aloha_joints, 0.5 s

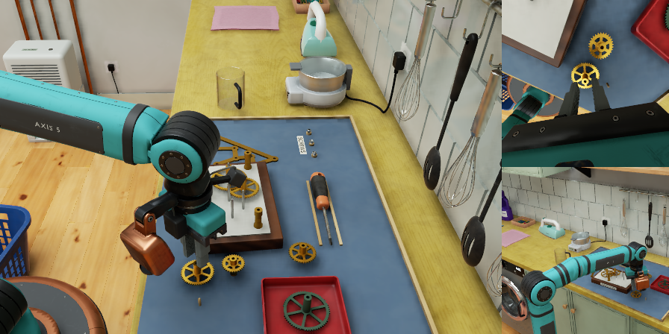R joints 16 -5 102 0 83 119, 584 -148 76, 0 0 -100, 71 -71 0, 23. Camera 654 -714 694, 3 79 -61, 100 -4 1
[0.274, -0.091, 1.788, -0.001, 1.442, 2.085, 0.21]

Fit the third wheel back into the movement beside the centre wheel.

[0.272, -0.088, 1.819, -0.004, 1.408, 2.085, 0.21]
